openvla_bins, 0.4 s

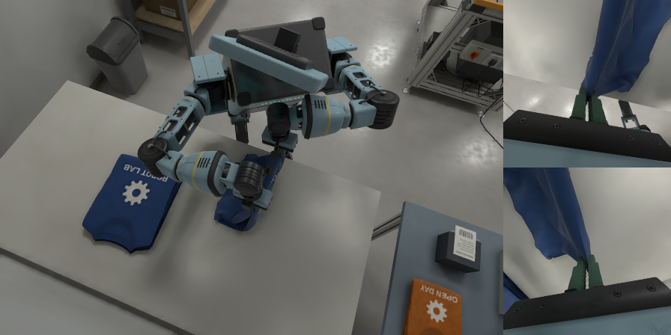R 13 130 981, 10 49 87, 90 33 -29, 6. L 104 -49 1069, 11 48 87, -90 -32 29, 7. Base. Camera 1159, 4 -42 -91

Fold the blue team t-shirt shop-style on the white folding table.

155 150 149 135 113 134 14 154 149 149 135 113 134 15 128 128 128
